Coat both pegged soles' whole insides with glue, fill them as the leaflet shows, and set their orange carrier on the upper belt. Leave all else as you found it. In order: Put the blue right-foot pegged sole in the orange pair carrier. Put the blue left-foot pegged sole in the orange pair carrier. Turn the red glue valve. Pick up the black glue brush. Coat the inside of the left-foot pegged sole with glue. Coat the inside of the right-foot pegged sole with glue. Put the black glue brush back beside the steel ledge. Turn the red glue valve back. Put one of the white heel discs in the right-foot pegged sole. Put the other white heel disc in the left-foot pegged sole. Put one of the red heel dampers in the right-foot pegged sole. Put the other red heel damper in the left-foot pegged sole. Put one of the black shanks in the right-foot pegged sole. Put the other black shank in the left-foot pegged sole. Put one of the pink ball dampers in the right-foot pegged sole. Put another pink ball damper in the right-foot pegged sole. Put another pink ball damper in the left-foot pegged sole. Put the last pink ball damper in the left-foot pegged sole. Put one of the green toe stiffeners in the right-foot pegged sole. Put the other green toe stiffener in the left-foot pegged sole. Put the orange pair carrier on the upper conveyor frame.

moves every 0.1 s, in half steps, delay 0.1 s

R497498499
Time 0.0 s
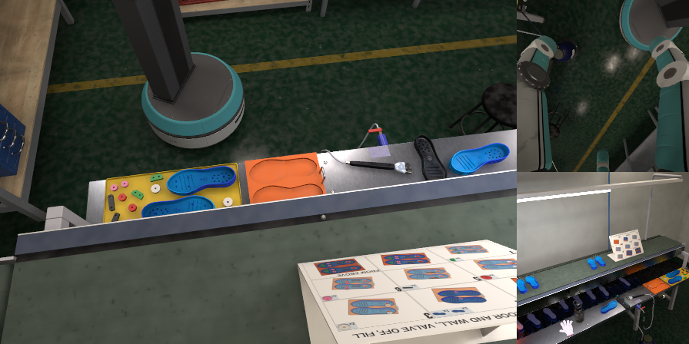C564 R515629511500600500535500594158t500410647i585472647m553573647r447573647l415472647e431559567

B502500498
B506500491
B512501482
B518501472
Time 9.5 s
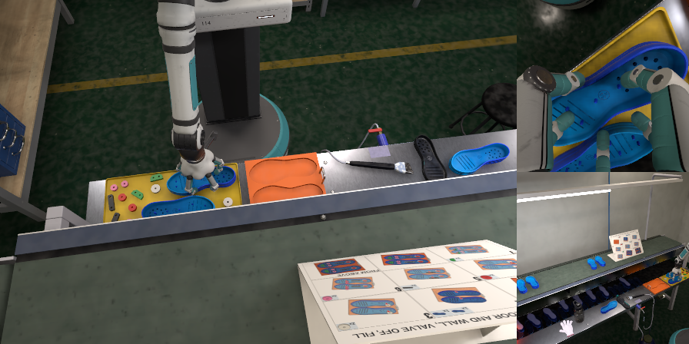C564 R457750367500600500513500401078t500453647i544486647m527538647r473538647l456486647e463600419

hold
Rr499499500
Rt500502500i498501500m499498500l502501500
Rt500505500i495502500m497495500l505502500
Rt500508500i491503500m495493500l509503500
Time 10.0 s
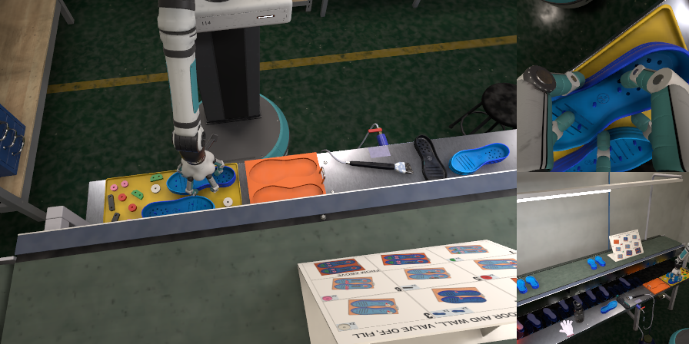C564 R457751367500600500513500401077t500454647i544486647m527537647r473539647l456486647e463600419

Rt500499500i490503500m494491500l510503500
Ri489503500l511503500
Rt500505499i498500499m498497499r503495499l502501499
Rt500511498i497501498m498496498r506492498l503501498
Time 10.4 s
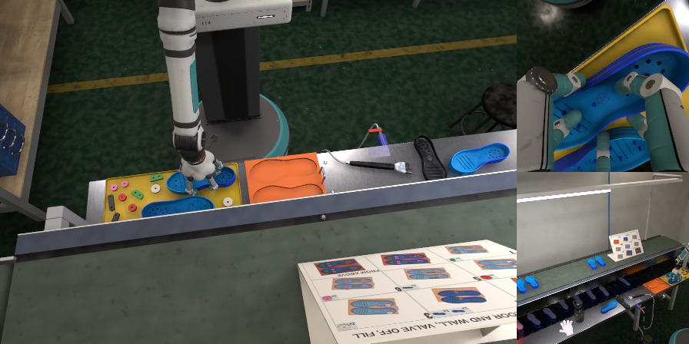C564 R457751367500600500513500401072t500453647i533489647m522531648r472539647l468490647e463600419

Rr505493498
R501494502t500510498i496502498m497494497r504493498l503501498
R503474503t500508498r502493499
R512450503i498501499
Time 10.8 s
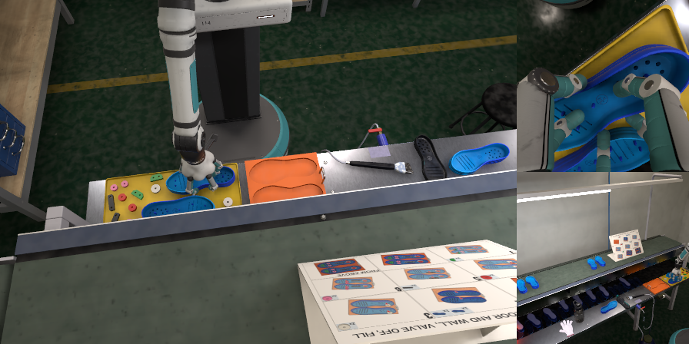C564 R457750367500600500513500401067t500457647i531490645m522531646r475536646l470490645e464599420

R536436506
R561436510i499500500m499494499
R583454514
R593474514
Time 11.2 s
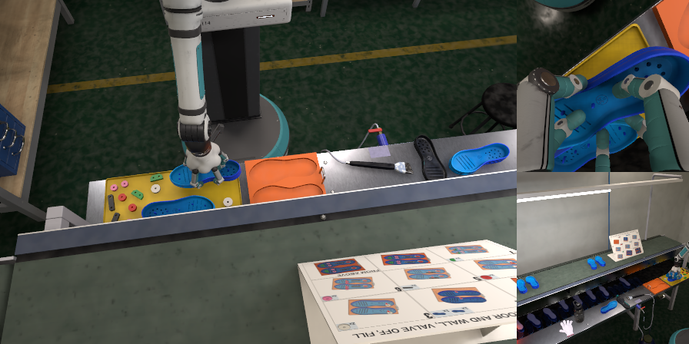C564 R467737369499600500513500401066t500457647i530490645m521531646r475535646l471491644e471589426

R598488514
R600492515
R600496515
R599498516
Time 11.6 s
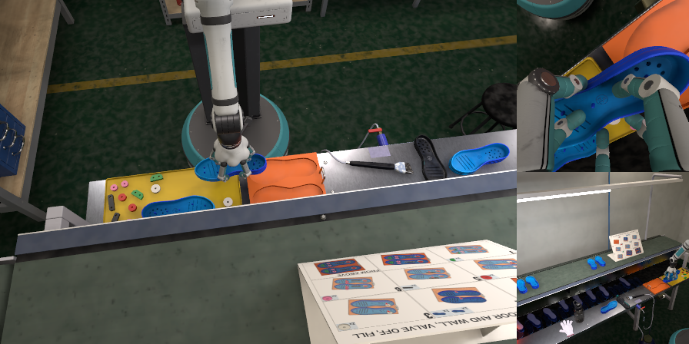C564 R488735372499600500513500401065t500458647i531490645m522530646r475534646l471491644e483588428

R599502516
R599504516t500508498i498499499m500494498r501496499
R596512515
R592518514
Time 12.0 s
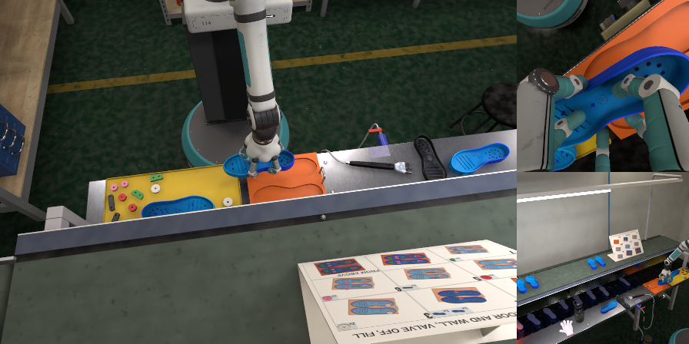C564 R510736375499600500513500401065t500458647i530489645m522530646r475534646l471491644e495590430

R568530512
R543536508
R517524504
R503506503
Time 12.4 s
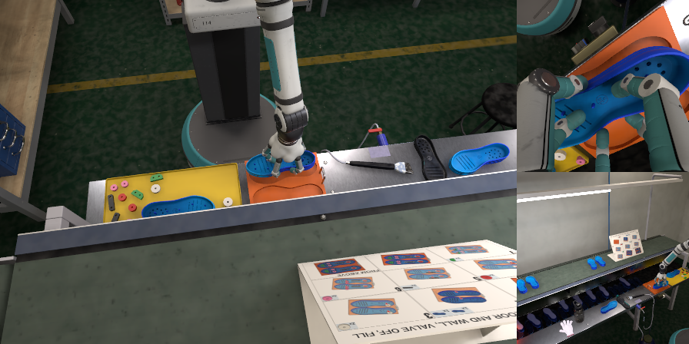C564 R524743377499600500513501401065t500458647i530489644m522530646r475534646l471491644e502595428

hold
hold
R498498501499500498500
hold
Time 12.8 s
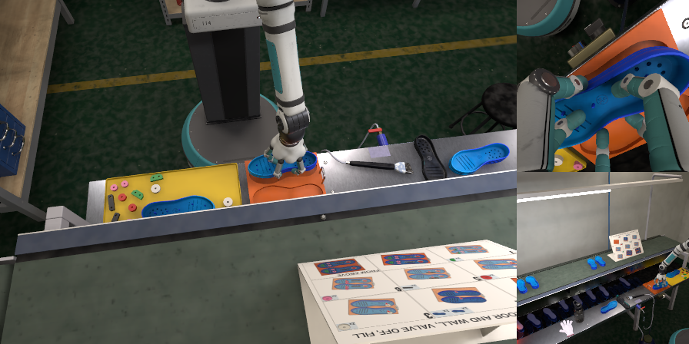C564 R524743377500600500513500401064t500458647i530489644m522530646r475534646l471491644e501595428

R498500501
R500502500
R504506500499498503500
R504508500
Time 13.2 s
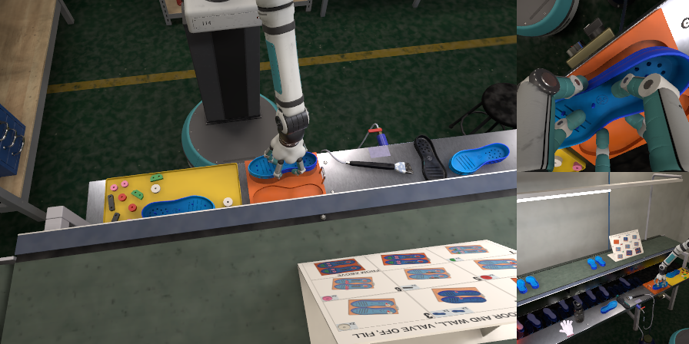C564 R524744377500600500513500401064t500458647i530489644m522529646r475534646l471491644e502595428

R504508500
R502508499
R503508501
R501508502i499501500m500496499r500495499
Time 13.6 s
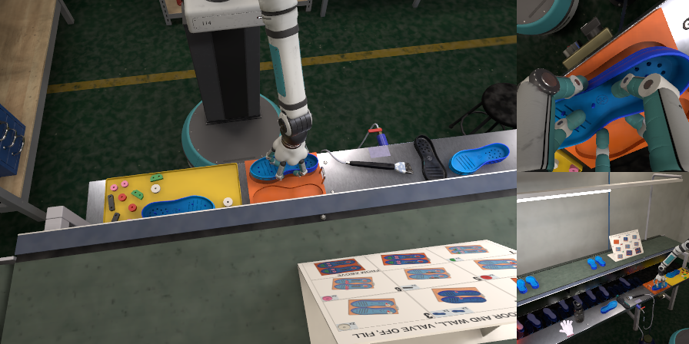C564 R525746376499600500514500401064t500458647i530489644m522529646r475534646l471491644e503598427

R498508501
R496508502
R498510501
R498510501
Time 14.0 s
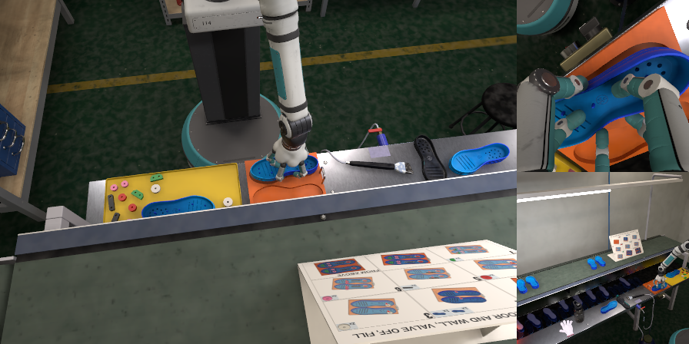C564 R526749376499600500514500401064t500458647i530489645m522530646r474533646l471491644e504600426

R498508501
R498504501
hold
hold
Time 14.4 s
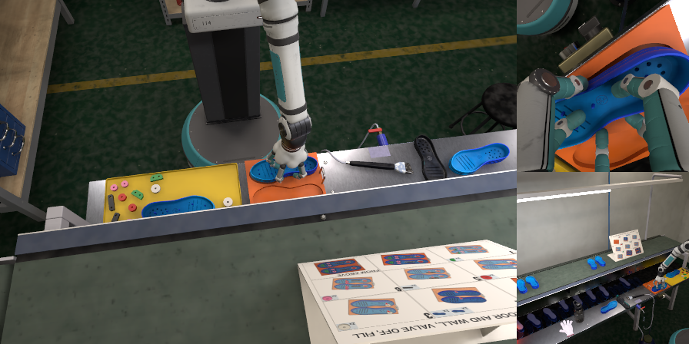C564 R525750376499600500514500401064t500459646i530489645m522529646r474533646l471491644e504601425

Rt500505499m500496500r501497499
R499500503t500502500m500498500r501499500
Rt500499500i501500500m500500499r499500500
Rm501501500r499500500l499500500
Rt500499500m501501500r499500500
Rt500499500i502499500r499501500l498499500
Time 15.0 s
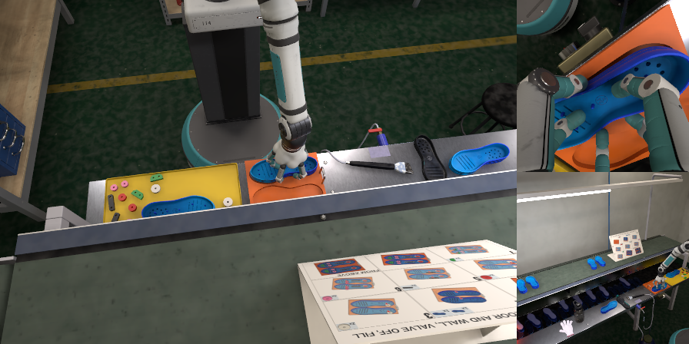C564 R526751376499600500514500401067t500457647i531489645m522531646r474535646l470491644e504601425

Rt500498500i503499500m502502500r498502500l497499500
Rt500498500m503502500
Rt500499500i501500500m502501500r499500500l499500500
R498490501t500497500i504499501m503503500r497503500l496498501
R496476502t500497500i510498501m503504500r496504500l490497502
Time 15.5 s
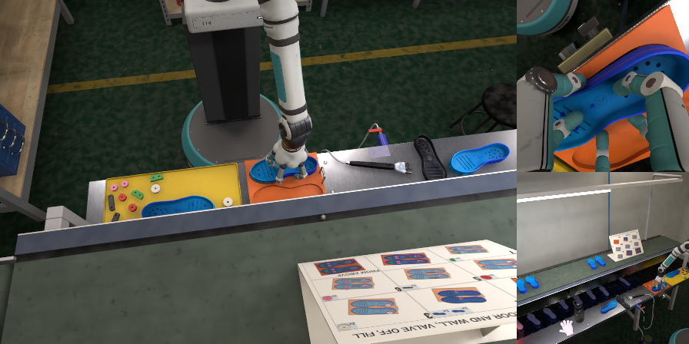C564 R526750376499600500514500401073t500454647i534488645m525533646r472537646l467489644e504600425

R488448497i510498501m502504500r497504500l490496502
R477424493i508498501r500501500l492497501
R451432482t500501500i504499501r502499501
R426460471m501501501
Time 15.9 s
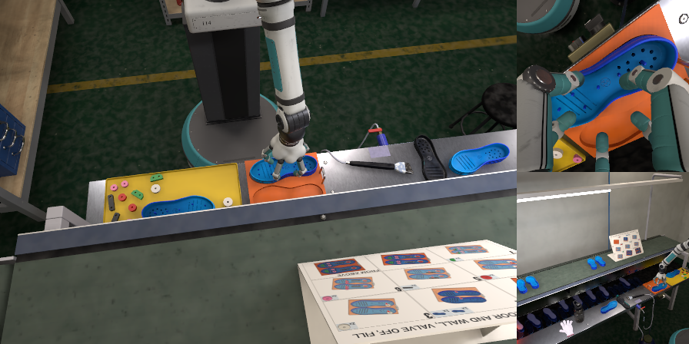C564 R520737374499600499514499401079t500452647i544485646m527537646r470540646l457486646e499592429

R410484465r502498500
R406494465
R406498465
R405498463
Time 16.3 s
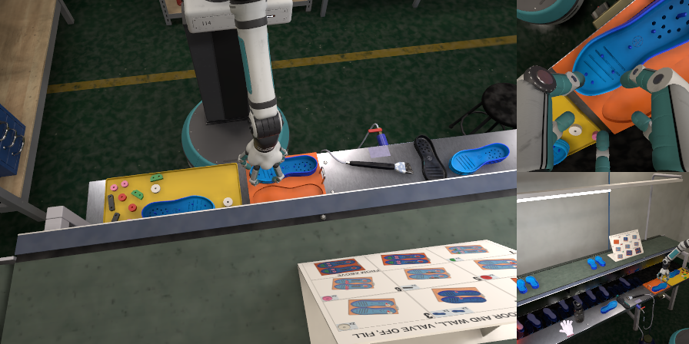C564 R503736367499600500514500401078t500453647i544485646m528538647r472538647l456485646e490591427

R405498463
R406500465
R406500465500502500500
R406498465
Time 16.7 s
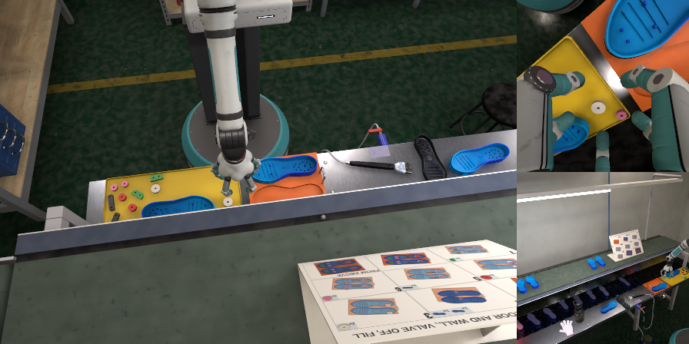C564 R481736358500600500513500401078t500453647i544485646m528538647r472538646l456485646e477594423

R406498465
R406498465
R406498465
R406498465500500500500
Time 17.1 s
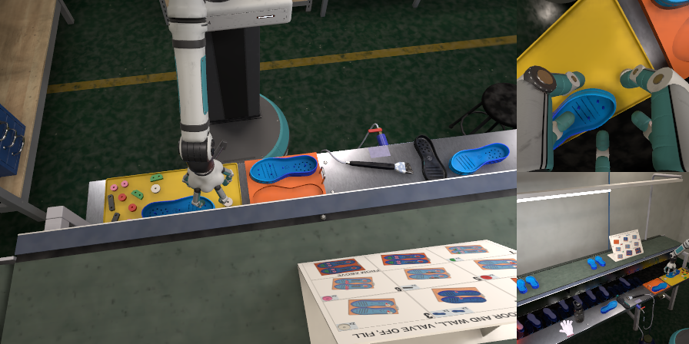C564 R461736350500600500513500401078t500453647i544485646m528538647r472538646l456485646e466599420

R406498465
R409498466
R420500472
R435498476
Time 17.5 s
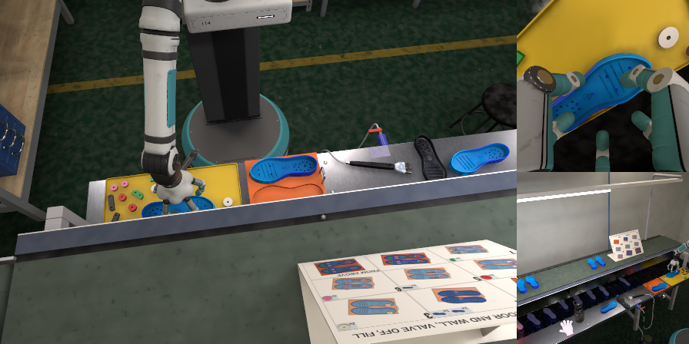C564 R441736342500600500513500401078t500453647i544485646m528538647r472538646l456485646e457605417

R461498486
hold
hold
hold
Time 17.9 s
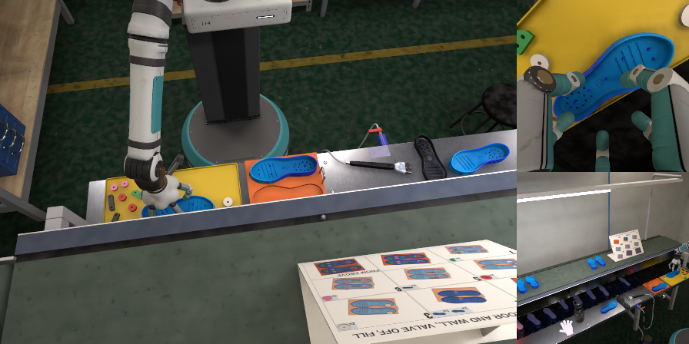C564 R436736340500600500513500401078t500453647i544485646m528538647r472538646l456485646e454608416

R501518502
R501538502
R502556504
R503558501
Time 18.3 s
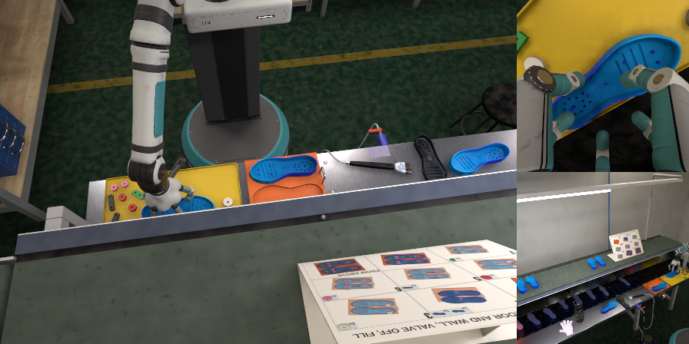C564 R437743340500600500513500401078t500453647i544485646m528538647r472538646l456485646e454612414

R502546504
R501528502
R499512503
Rm500499499
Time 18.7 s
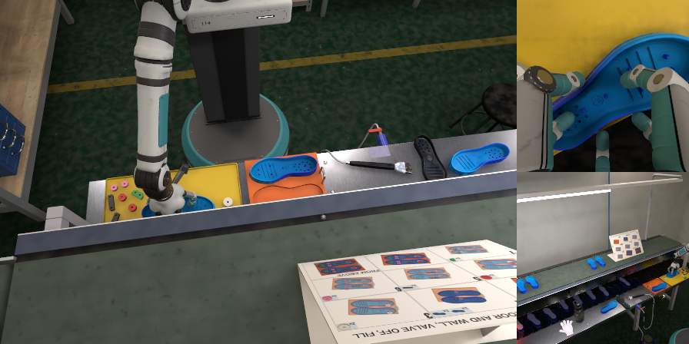C564 R437751340500600500513500401078t500453647i544485646m528539647r472538646l456485646e453618412

hold
R501498502t500502500i499501500r501499500l501500500
Rt500505500i495502500r503496500l504502500
Rt500501500i492503500m501500500r505494500l507503500
Ri490503500r506492500l510503500
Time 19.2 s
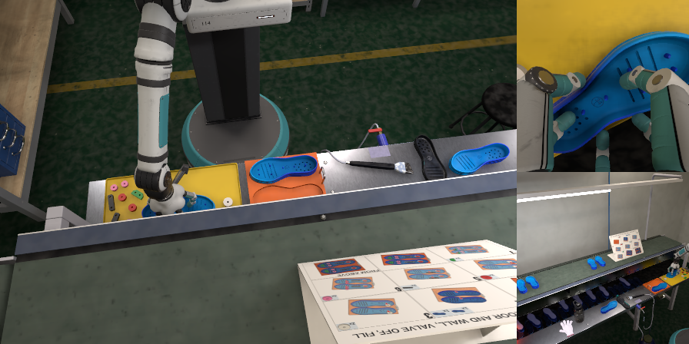C564 R437751340500600500513500401075t500455647i540487646m528539646r475535646l459487646e454618412

Ri489503500r507491500l510503500
Rt500503499i499500499m499498500r500499499l500499500
Rt500508498i498501498m495494499r501497498l502501499
Rt500509498i498501498m495493499r502497498l502501498
R501494502i496501499r503494499l504502499
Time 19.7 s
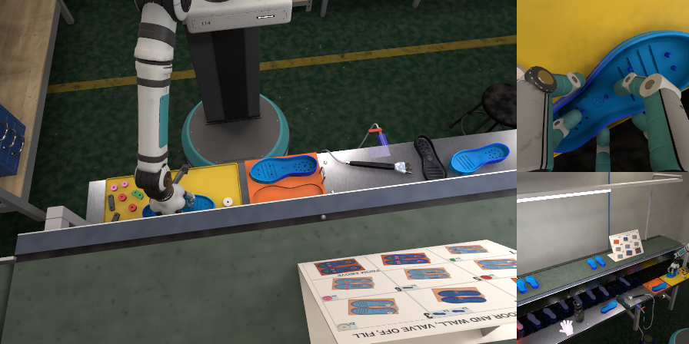C564 R437751340500600500513500401070t500455646i533489645m527537646r477532646l466489646e454618412

R504470505r503494498
R511446506500498500500
R521442508500488500500m499495499
R530452513500474500500
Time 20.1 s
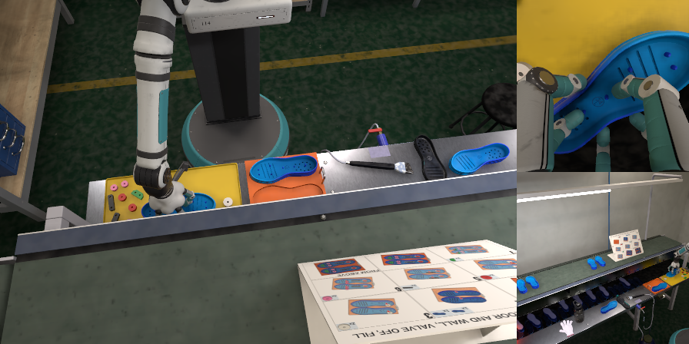C564 R438745341500600500514500401068t500456646i530490645m525536646r478531646l468490645e454613414

R532466514500466500500r501495499l501500499
R532476512500464500500
R532484512500462500500
R534488513502462499500
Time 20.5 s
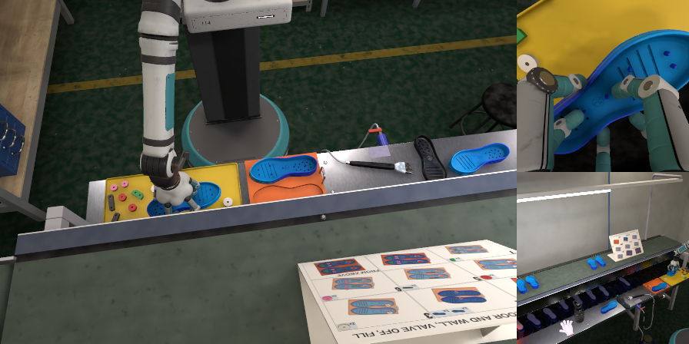C564 R445738343500600500535500406067t500457646i529490644m526535646r478531646l469490645e458605417

R535492515502462499500r500494499
R533494516499462498500
R533496516499462498500
R534496513500462500500
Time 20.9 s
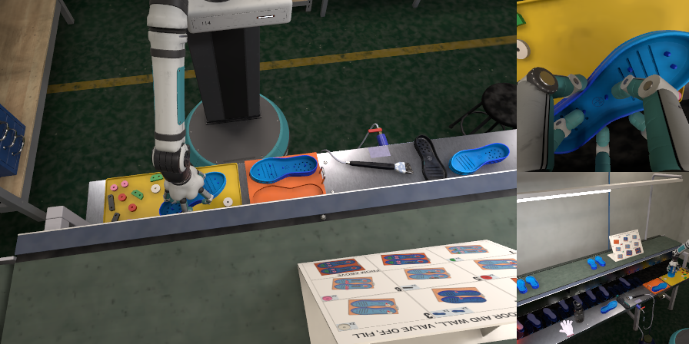C564 R453736346500600500563499423066t500457646i529490644m526534646r478530646l469489644e463601419

R534496513500462500500
R534496513500462500500
R532496514500464500500
R535496515500462500500l501499500
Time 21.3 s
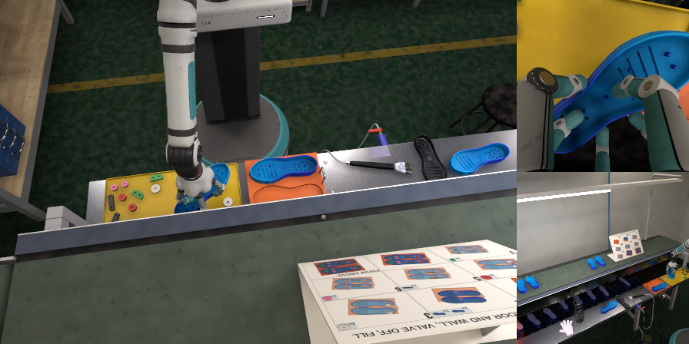C564 R460736349500600500583500444066t500457646i529490644m526534646r478530646l469489644e467599420

R535496515500462500500
R532494514500462500500
R534496513500462500500
R534496513500464500500
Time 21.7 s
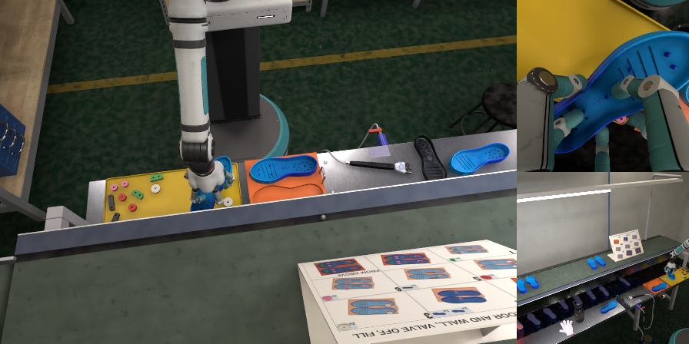C564 R467735352500600500594500466066t500457646i529490644m525534646r477529646l469488645e470597420

R534496513500464500500
R533496512500462500500
R534498509500462500500
R534498509499462498500
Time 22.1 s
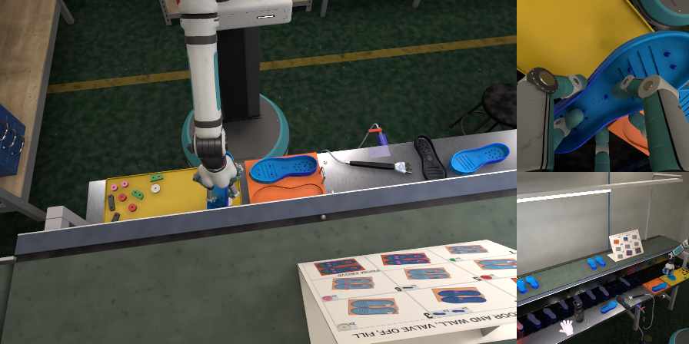C564 R476735354500600500600500498066t500457646i529490644m525534646r477529646l469488645e475595422

R534496509499462498500m501497500l501501500
R536496508500462500500
R536498506500462500500
R535500504500462500500
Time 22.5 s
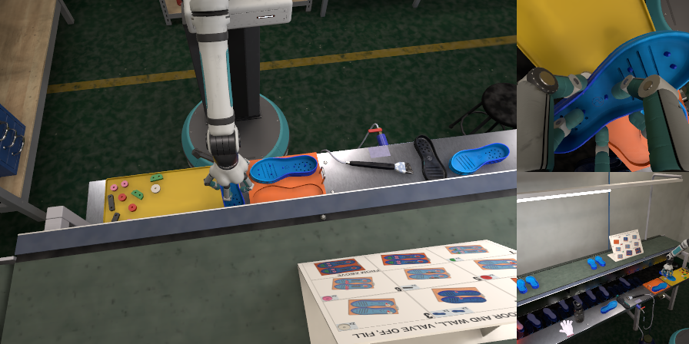C564 R484735356500600500596500526066t500457646i529490644m526534646r478529646l469489645e479595422

R534498503500464500500
R536498502500464500500
R536498502500462500500
R536500502500462500500
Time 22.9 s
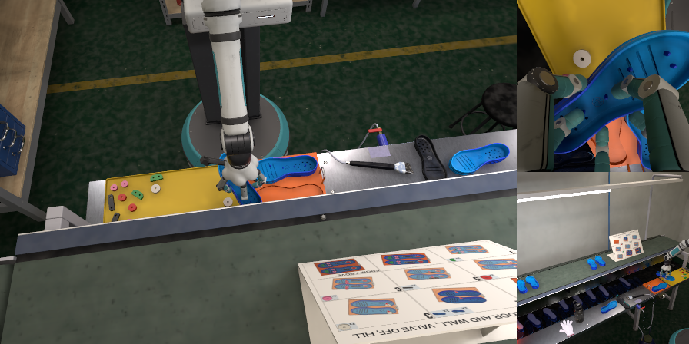C564 R490735356500600500587500549066t500457646i529490644m526534646r478529646l469489645e482595422

R535500500499462498500
R535500500499462498500
R535500500500462500500
R534500498500464500500
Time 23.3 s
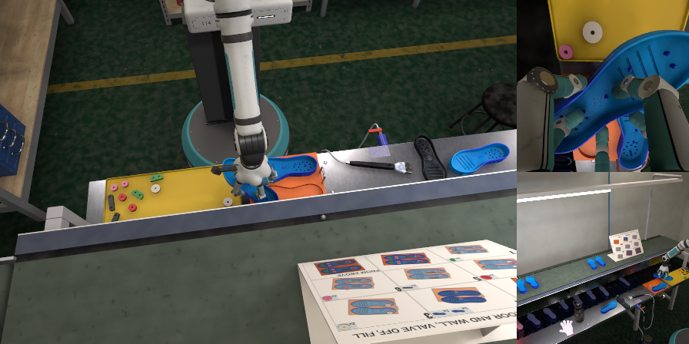C564 R499735356500600500570500572066t500457646i529490644m526534646r478529646l469489645e486596422

R534500498500464500500
R535500500500462500500
R535498500500462500500
R534498498499462498500
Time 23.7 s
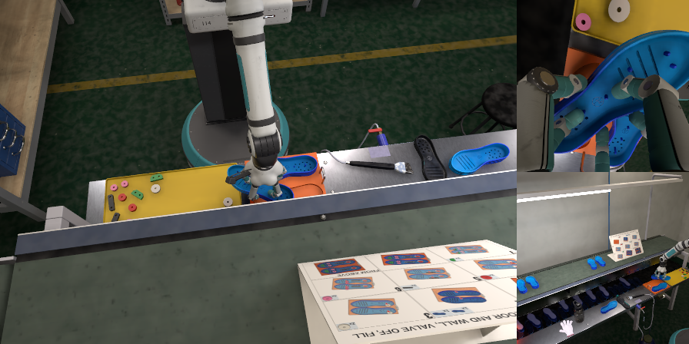C564 R508736355500600500543500590066t500457646i529490644m526534646r478529646l469489645e491598422

R534500498499462498500
R535500500500462500500
R535500500500464500500
R535502500500464500500
